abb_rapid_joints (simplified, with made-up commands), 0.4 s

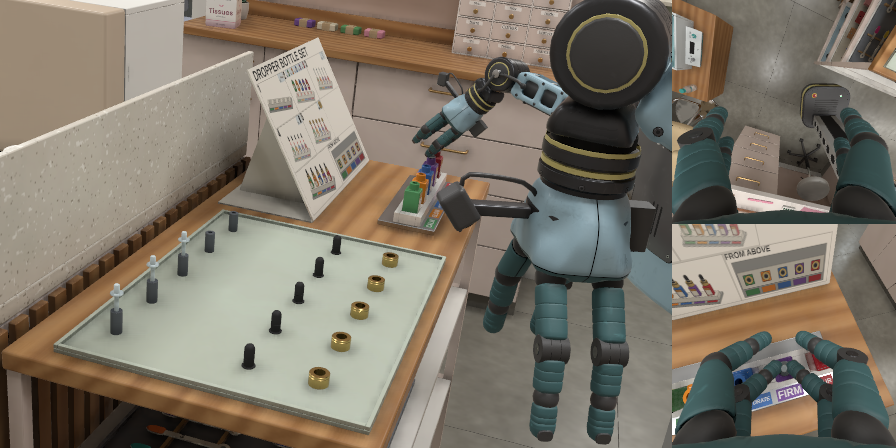R joints 125 138 -103 89 -106 62 -105, 220 -763 975, 53 -36 -77, -57 -82 0, 23, tips 19 -20 131, 19 20 131, -19 10 132, -19 -10 132. L joints 162 85 -133 112 -74 115 -62, 357 403 1162, 0 0 -100, 0 -100 0, 112, tips 19 66 131, 19 -66 131, -19 -66 131, -19 66 131. Torso joints 725. Base. Camera 564 903 1459, -10 -92 -38, -99 6 10
T_ROB_R: MoveAbsJ [124.9,137.9,-103.1,89.0,-105.9,61.7,-105.4], v10, fine, tool0;
T_ROB_R: g_MoveTo 23.5;
T_ROB_R: Set_thumb [18.6,-20.1,130.7];
T_ROB_R: Set_index [18.6,19.6,131.2];
T_ROB_R: Set_middle [-18.6,9.8,131.7];
T_ROB_R: Set_ring [-18.6,-9.6,132.0];
T_ROB_L: MoveAbsJ [162.2,84.9,-133.5,111.6,-73.7,114.5,-62.0], v10, fine, tool0;
T_ROB_L: g_MoveTo 111.7;
T_ROB_L: Set_thumb [18.6,66.1,131.0];
T_ROB_L: Set_index [18.6,-66.1,131.0];
T_ROB_L: Set_middle [-18.6,-66.1,131.0];
T_ROB_L: Set_ring [-18.6,66.1,131.0];
Set_torso [724.6];
Set_base [0.0,0.0,0.0];

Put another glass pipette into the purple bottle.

T_ROB_R: MoveAbsJ [124.9,138.0,-103.3,88.9,-105.8,61.5,-105.5], v10, fine, tool0;
T_ROB_R: g_MoveTo 23.4;
T_ROB_R: Set_thumb [18.6,-20.0,130.8];
T_ROB_R: Set_index [18.6,19.5,131.3];
T_ROB_R: Set_middle [-18.6,13.8,130.7];
T_ROB_R: Set_ring [-18.6,-13.6,131.1];
Set_base [0.1,0.1,0.0];
